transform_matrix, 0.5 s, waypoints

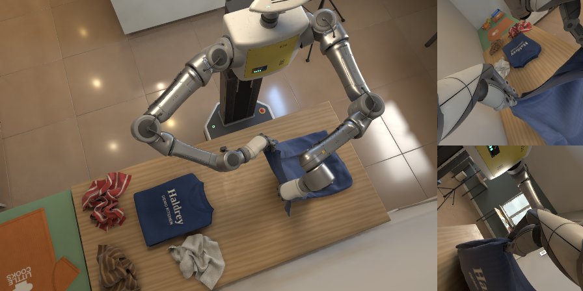R 443 -118 1155, 12 59 -80, -43 75 49, 0, tips 17 41 135, 24 55 136, 7 53 136, -11 51 132. L 649 -121 1155, 0 17 -98, 1 98 17, 0, tips 17 -42 135, 26 -54 136, 7 -54 136, -11 -51 132. Base. Camera 795 -474 2459, -31 11 -94, 34 94 0
right matrix: -0.893 -0.432 0.124 0.443 -0.283 0.754 0.593 -0.118 -0.350 0.494 -0.796 1.155; gripper: 0.000; thumb: 0.017 0.041 0.135; index: 0.024 0.055 0.136; middle: 0.007 0.053 0.136; ring: -0.011 0.051 0.132
left matrix: -1.000 0.015 0.003 0.649 0.015 0.985 0.175 -0.121 0.000 0.175 -0.985 1.155; gripper: 0.000; thumb: 0.017 -0.042 0.135; index: 0.026 -0.054 0.136; middle: 0.007 -0.054 0.136; ring: -0.011 -0.051 0.132
base: 0.000 0.000 0.000

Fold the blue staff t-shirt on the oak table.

right matrix: -0.893 -0.433 0.123 0.443 -0.284 0.754 0.592 -0.116 -0.349 0.494 -0.796 1.156; thumb: 0.020 0.068 0.125; index: 0.021 0.039 0.130; middle: 0.006 0.045 0.132
left matrix: -1.000 0.014 0.003 0.649 0.014 0.984 0.175 -0.119 0.000 0.175 -0.985 1.155; gripper: 0.001; thumb: 0.020 -0.067 0.125; index: 0.022 -0.041 0.131; middle: 0.006 -0.045 0.132; ring: -0.011 -0.052 0.132
base: -0.001 -0.071 -0.007
